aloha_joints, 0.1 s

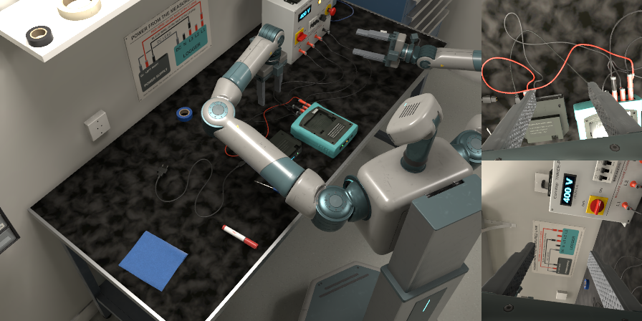R joints 107 70 -116 113 -96 -12 -83, 702 -257 221, 72 69 0, 0 0 -100, 81. L joints 104 29 -85 88 -78 102 84, 642 146 168, 0 0 -100, 40 -92 0, 80. Torso joints 636. Base. Camera -600 790 1501, 59 -25 -77, -42 -91 -3
[1.818, 0.501, -1.480, 1.531, -1.365, 1.786, 1.473, 0.62, 1.867, 1.215, -2.025, 1.975, -1.669, -0.209, -1.451, 0.63, 0.636, 0.000, 0.000, 0.000]

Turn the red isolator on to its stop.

done
